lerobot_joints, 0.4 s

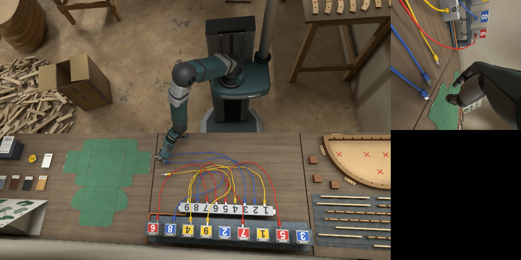R joints 46 45 123 -46 -51, 437 -412 88, 0 -67 -74, 99 -12 11, 12, tips 15 27 125, 15 66 125, 7 43 74. Torso joints 700. Base. Camera 811 -19 1388, -37 -14 -92, -2 99 -14
{"j1.pos": 45.8, "j2.pos": 44.7, "j3.pos": 123.1, "j4.pos": -46.1, "j5.pos": -51.3, "grip.pos": 13, "thumb_x.pos": 15.4, "thumb_y.pos": 27.4, "thumb_z.pos": 124.6, "index_x.pos": 15.3, "index_y.pos": 66.4, "index_z.pos": 125.2, "middle_x.pos": 6.6, "middle_y.pos": 43.3, "middle_z.pos": 73.8, "t1.pos": 700.4, "forward.pos": 0.0, "left.pos": 0.0, "turn_left.pos": 0.0}

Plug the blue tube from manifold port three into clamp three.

{"j1.pos": 46.9, "j2.pos": 51.9, "j3.pos": 122.0, "j4.pos": -52.8, "j5.pos": -55.5, "grip.pos": 13, "thumb_x.pos": 15.0, "thumb_y.pos": 26.6, "thumb_z.pos": 124.3, "index_x.pos": 14.5, "index_y.pos": 66.4, "index_z.pos": 125.3, "middle_x.pos": 6.5, "middle_y.pos": 43.7, "middle_z.pos": 73.2, "t1.pos": 700.5, "forward.pos": 0.1, "left.pos": 0.0, "turn_left.pos": 0.0}
